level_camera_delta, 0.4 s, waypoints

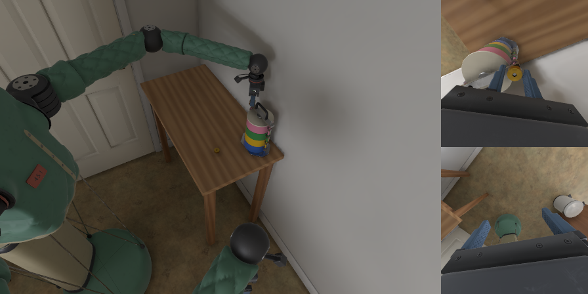R 76 803 205, 0 100 0, 6 0 -100, 110. L 175 875 1002, 0 100 0, 14 0 99, 37. Base. Camera 1129, 1 78 63, 100 -2 0

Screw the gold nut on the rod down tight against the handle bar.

R500500500 L500481500500429500500 B500500500
